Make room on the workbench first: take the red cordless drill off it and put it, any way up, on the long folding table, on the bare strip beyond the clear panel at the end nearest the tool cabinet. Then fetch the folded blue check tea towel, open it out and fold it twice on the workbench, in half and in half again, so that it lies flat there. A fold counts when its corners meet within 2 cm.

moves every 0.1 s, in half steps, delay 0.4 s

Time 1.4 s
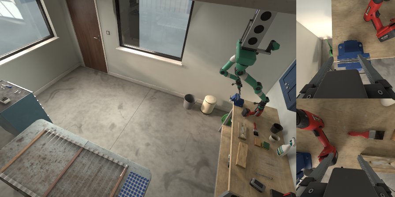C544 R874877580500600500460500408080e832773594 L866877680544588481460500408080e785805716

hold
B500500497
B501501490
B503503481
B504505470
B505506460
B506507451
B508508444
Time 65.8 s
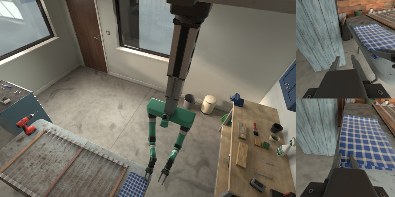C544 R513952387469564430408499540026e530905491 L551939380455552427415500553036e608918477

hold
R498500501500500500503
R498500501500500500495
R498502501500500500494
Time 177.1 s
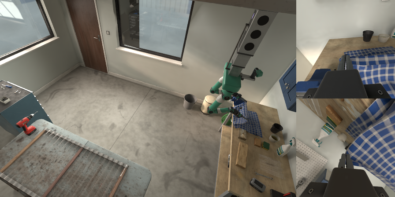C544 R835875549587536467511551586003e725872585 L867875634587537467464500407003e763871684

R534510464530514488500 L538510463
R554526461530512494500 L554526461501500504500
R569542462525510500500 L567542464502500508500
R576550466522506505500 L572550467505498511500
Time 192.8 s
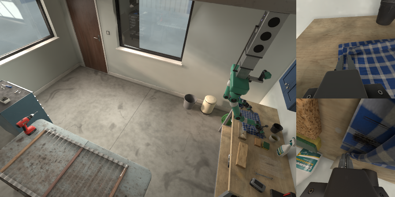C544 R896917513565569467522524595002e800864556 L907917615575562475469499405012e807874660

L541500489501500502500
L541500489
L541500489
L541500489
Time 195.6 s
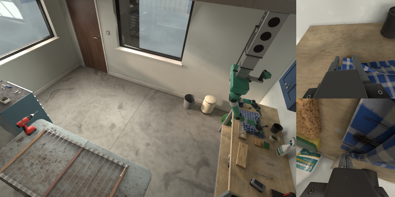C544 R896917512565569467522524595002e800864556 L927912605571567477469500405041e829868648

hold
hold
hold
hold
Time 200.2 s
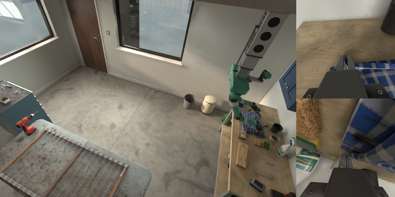C544 R896917513565569467522524595002e800864556 L927918602570568476468500405011e832867646

L498504501501500502494
hold
hold
hold
hold
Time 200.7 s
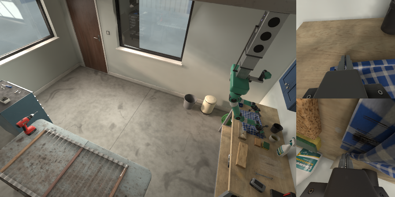C544 R896917513565569467522524595002e800864556 L927918602570568476468500405002e832867646

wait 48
R496496501 L494498502500500500500
R493486504 L488486503
R487478507 L481476505499500498500
R486472508 L479466507
R486470508 L477466508499500496500
R486470508 L477468508
R489476507 L483474506
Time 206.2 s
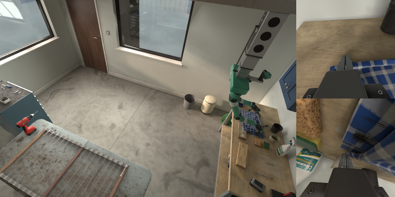C544 R895916513565569467522524595002e799865556 L926917602570568476468500405002e830868647

L489484505499500498500
hold
R498498501
hold
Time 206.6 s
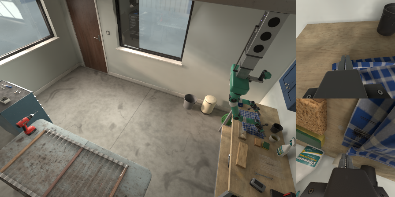C544 R893911514565569467522524595002e797866557 L922912603571567476468500405002e827869648

hold
hold
hold
R502502499 L502500499
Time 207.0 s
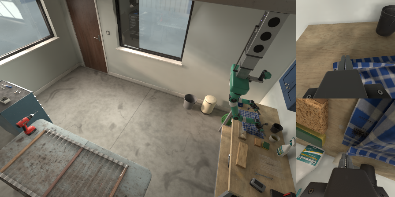C544 R892910515565569467522524595002e796867558 L921911604571566476468500405002e825870649

L504500499
hold
hold
L500502500
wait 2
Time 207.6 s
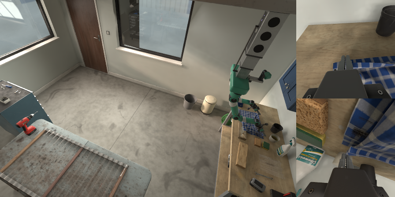C544 R892910515565569467522524595002e796867558 L922911604571566476468500405002e825870649

hold
B499500501
B491496505
R500500500 B478490513
L494502500 B465485521
R494502500 B460483523
B466485520
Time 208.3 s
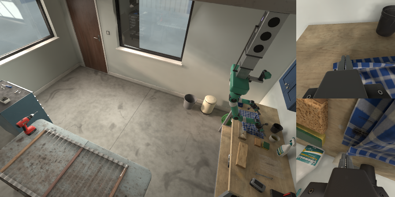C544 R892910515565569468522524595002e796867558 L922911604571566476468500405002e825870649

B480491512
hold
hold
hold
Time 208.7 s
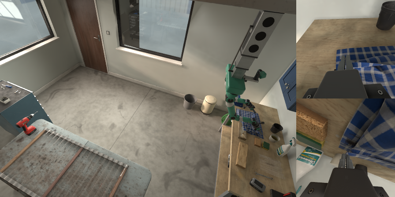C544 R881911521567569472516524596002e783866558 L905911612572566481474500403002e806870651

hold
hold
hold
hold
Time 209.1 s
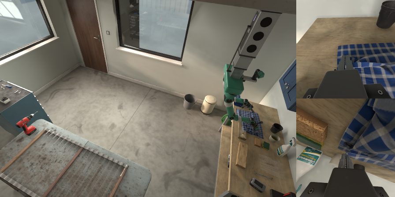C544 R881910522567569472515524596002e781866558 L904911613573566481475500403002e804870651

R492478500498500492500 L490478503498502494500
R484452502496502485500 L479456506496504486500
R474422503495502474500 L465428507492508477500
R466400503493502467500 L455410510491510471500
R462388504492502463500 L449396511490512468500
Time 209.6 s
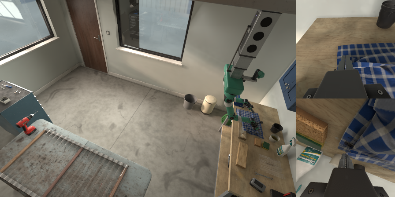C544 R881910522567569472515524596002e781866558 L904911613573566481475500403002e804870651

R456382505490502461500 L444390515489512466500
R447382510490502461500 L436390517489512466500
R436380515490502461500 L429390520489510464500
R425380521490502461500 L422390524487508464500
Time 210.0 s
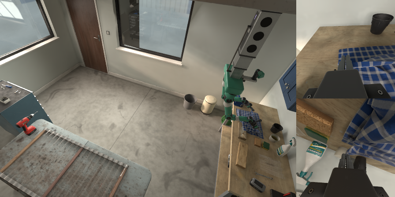C544 R877898522576558470520524595002e774870560 L898899614579556475471499404002e797872655

R416380526490502461500 L414390528487508464500
R411382529490500461500 L409392532485506465500
R409384530488500460500 L407394532484506463500
R411388529487500458500 L407398530484506461500
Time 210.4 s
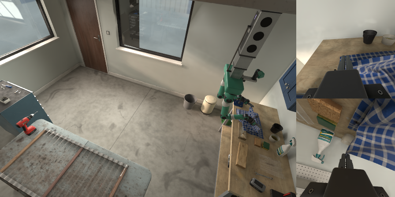C544 R868879524586539466526524594002e762873564 L888881617586538467465500406002e784874661

R414396528485500456500 L411404529484506461500
R420406527485500456500 L418414527484506461500
R425416523484500455500 L424424526482504461500
R429424522484500455500 L430432524482504461500
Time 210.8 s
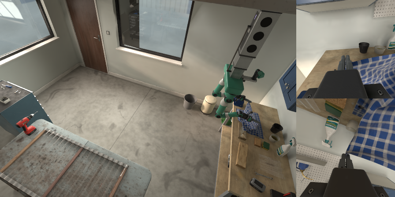C544 R853860529592518465531523592002e747875569 L873864622591518462461499408002e767873669

R431434522485502458500 L431440522484504463500
R429454522487502466500 L430458524486504469500
R430476524493500475500 L430482524490504476500
R435506521499500488500 L435510521492504486500
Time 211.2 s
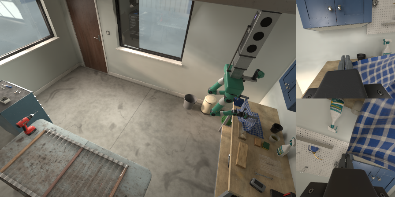C544 R839843534593489465537522590002e728871576 L858849627591492458458500409002e748866678

R448530515506500498500 L446532516
R477550506512500505500 L475548507501502504500
R505562497514498513500 L505560497505500511500
R534566489514498521500 L536564487512498522500
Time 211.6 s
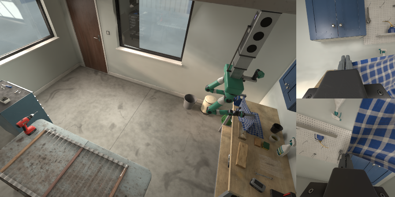C544 R829837537590474465541521589002e719867580 L848844630588477458457500410002e740860682

R555568482512498530500 L555564482513498528500
R566568477511500536500 L566562477517496533500
R572570473508500539500 L572562475518496537500
R574572473509500541500 L576564474518496539500
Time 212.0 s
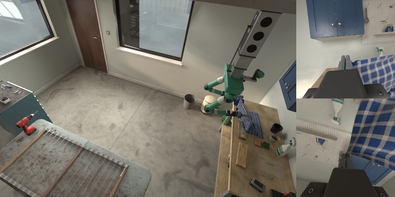C544 R825845538591479464540517590002e712863583 L844852631588478457456500410002e735856685

R574576473509500541500 L576566476518496539500
R578578474509500541500 L578572476518494539500
R580582473509500541500 L582576473516494537500
R582586473508500539500 L584578472516494537500
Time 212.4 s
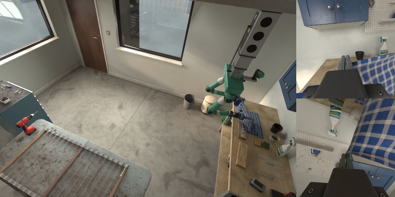C544 R836856535593498464536519592002e720868579 L855862627590498457457500410002e743862681

R582588473508500537500 L584580472515494535500
R580590473509500535500 L582582473515494535500
R580590473509500533500 L582582473513494534500
R576588474509500533500 L580580473512494532500
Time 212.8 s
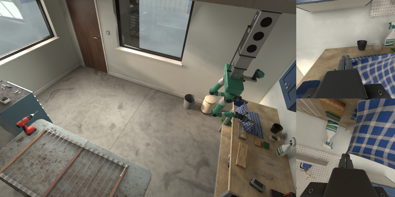C544 R848869530591521465531522593002e735873573 L868874623590521461460500408002e756870674

R574584475508498531500 L576576476511494528500
R569578478508498529500 L571572478510494524500
R567574479507500527500 L567568479508494523500
R563570480507500525500 L566564477507496521500
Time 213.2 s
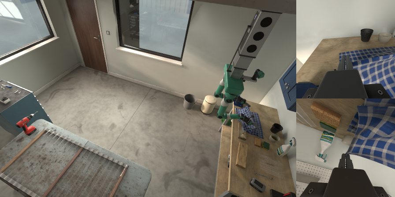C544 R862884526585540466526523594002e752875567 L882887618585541466463500407002e774874666

R563568480507500525500 L564560477507496519500
R557560481506498521500 L559554481506496517500
R551552481504498515500 L551546483505498513500
R543546483503498512500 L545540484503498512500
